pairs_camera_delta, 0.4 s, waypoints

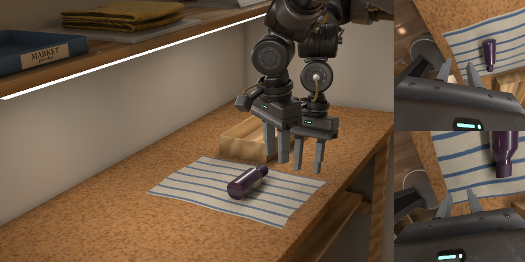R 253 82 1290, -7 98 17, -83 -15 53, 36. L 161 44 1131, 9 91 40, -44 -32 84, 36. Base. Camera 560, -4 -94 -33

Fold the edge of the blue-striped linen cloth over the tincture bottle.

R: position x=+12 y=+16 z=+3 rotation rx=+2.7 ry=+0.4 rz=-1.9 | L: position x=+1 y=+99 z=+12 rotation rx=-0.1 ry=-23.9 rz=-12.5 | base forward=+0 left=+0 turn_left=+0.0
